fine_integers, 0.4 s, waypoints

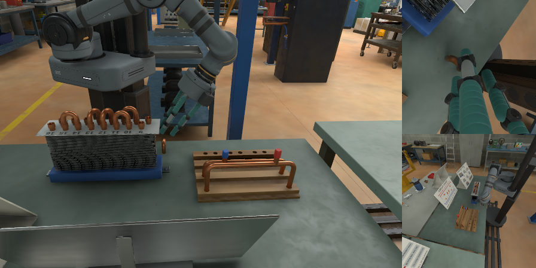R 138 387 83, 27 -48 -84, 41 -73 55, 36. Base. Camera 773 774 483, -80 -34 -49, -41 91 3
13800,38709,8338,24872,6526,1963,3613,0,0,0

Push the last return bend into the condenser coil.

14403,37744,4347,24966,6433,1919,3613,-5,4,2
